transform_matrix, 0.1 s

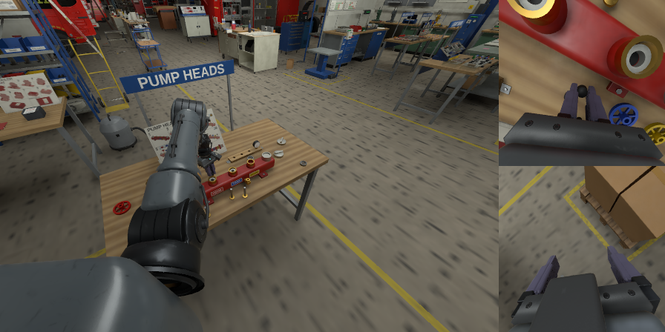R 349 -219 853, 48 0 -88, 0 -100 0, 94. L 3 807 888, 11 -10 -99, -68 -74 0, 19. Base. Head 86 43. Camera 166 83 1609, 5 73 -68, 100 -7 0
right matrix: 0.879 0.002 0.476 0.349 0.000 -1.000 0.003 -0.219 0.476 -0.003 -0.879 0.853; gripper: 0.094
left matrix: 0.729 -0.676 0.106 0.003 -0.669 -0.736 -0.098 0.807 0.145 0.001 -0.989 0.888; gripper: 0.019
base: 0.000 0.000 0.000
head: 1.499 0.753

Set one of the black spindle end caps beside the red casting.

right matrix: 0.880 0.002 0.476 0.349 0.000 -1.000 0.003 -0.219 0.476 -0.003 -0.880 0.853
left matrix: 0.768 -0.630 0.112 -0.016 -0.624 -0.776 -0.092 0.783 0.145 0.001 -0.989 0.926; gripper: 0.000
